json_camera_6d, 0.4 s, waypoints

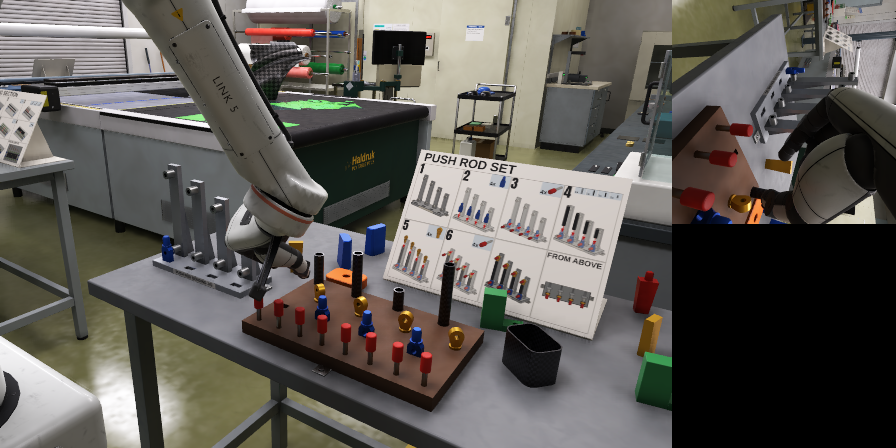R -88 73 902, 37 45 81, -84 -22 50, 25, tips 21 34 177, 22 100 178, 9 61 105, -14 57 94, -31 55 84. Base. Camera 462, 2 -94 -33
{"arm": {"position": [-0.088, 0.073, 0.902], "rotation": [-0.402, 0.865, -0.300, -0.838, -0.216, 0.501], "gripper": 0.025, "thumb": [0.021, 0.034, 0.177], "index": [0.022, 0.100, 0.178], "middle": [0.009, 0.061, 0.105], "ring": [-0.014, 0.057, 0.094], "little": [-0.031, 0.055, 0.084]}, "base": [0.000, 0.000, 0.000]}

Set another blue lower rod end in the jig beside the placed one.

{"arm": {"position": [-0.026, 0.085, 0.875], "rotation": [-0.399, 0.864, -0.307, -0.834, -0.202, 0.514], "gripper": 0.024, "thumb": [0.021, 0.034, 0.177], "index": [0.021, 0.099, 0.178], "middle": [0.009, 0.062, 0.106], "ring": [-0.014, 0.057, 0.094], "little": [-0.030, 0.056, 0.084]}, "base": [0.000, 0.000, -0.001]}
